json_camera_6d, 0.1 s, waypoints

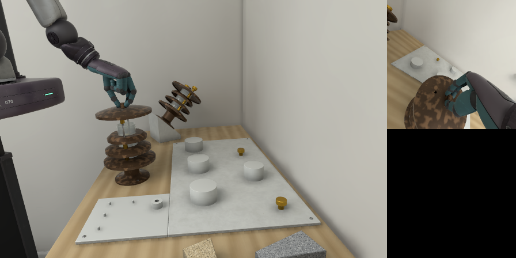R -209 -78 769, 14 94 31, 99 -14 -1, 9, tips 15 33 124, 24 55 126, 6 58 125, -10 43 56, -22 42 51. Base. Camera 1197, -5 -96 -28
{"arm": {"position": [-0.209, -0.078, 0.769], "rotation": [-0.035, -0.309, 0.950, 0.990, -0.143, -0.011], "gripper": 0.009, "thumb": [0.015, 0.033, 0.124], "index": [0.024, 0.055, 0.126], "middle": [0.006, 0.058, 0.125], "ring": [-0.010, 0.043, 0.056], "little": [-0.022, 0.042, 0.051]}, "base": [0.000, 0.000, 0.000]}

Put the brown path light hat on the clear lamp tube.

{"arm": {"position": [-0.208, -0.057, 0.775], "rotation": [-0.034, -0.304, 0.952, 0.990, -0.141, -0.009], "gripper": 0.000, "thumb": [0.018, 0.051, 0.118], "index": [0.022, 0.046, 0.122], "middle": [0.006, 0.051, 0.122], "ring": [-0.010, 0.043, 0.056], "little": [-0.022, 0.042, 0.051]}, "base": [0.000, 0.000, 0.000]}
